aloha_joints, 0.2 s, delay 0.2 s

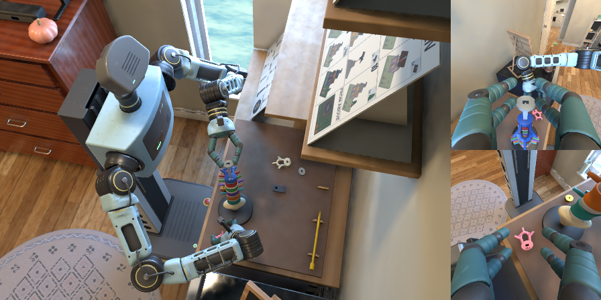R joints 46 53 -54 95 98 -105 -21, 369 -225 897, -51 30 -81, 50 87 0, 49, tips 19 -33 131, 19 32 131, -19 32 131, -19 -33 131. L joints 50 24 -44 139 51 -72 114, 371 -84 1169, 39 -84 -39, -91 -42 0, 26, tips 19 21 131, 19 -21 131, -19 -23 131, -19 23 131. Torso joints 714. Base. Camera 589 -631 2257, -19 47 -87, 97 24 -8
[0.872, 0.416, -0.777, 2.426, 0.887, -1.254, 1.985, 0.23, 0.019, 0.021, 0.131, 0.019, -0.021, 0.131, -0.019, -0.023, 0.131, -0.019, 0.023, 0.131, 0.795, 0.917, -0.939, 1.664, 1.713, -1.836, -0.366, 0.44, 0.019, -0.033, 0.131, 0.019, 0.032, 0.131, -0.019, 0.032, 0.131, -0.019, -0.033, 0.131, 0.714, 0.000, 0.000, 0.000]

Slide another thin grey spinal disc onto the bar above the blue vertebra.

[0.890, 0.407, -0.767, 2.421, 0.902, -1.269, 1.991, 0.23, 0.019, 0.021, 0.131, 0.019, -0.021, 0.131, -0.019, -0.001, 0.123, -0.019, 0.001, 0.123, 0.795, 0.918, -0.939, 1.665, 1.713, -1.836, -0.366, 0.44, 0.019, -0.033, 0.131, 0.019, 0.033, 0.131, -0.019, 0.032, 0.131, -0.019, -0.032, 0.131, 0.714, 0.000, 0.000, 0.000]
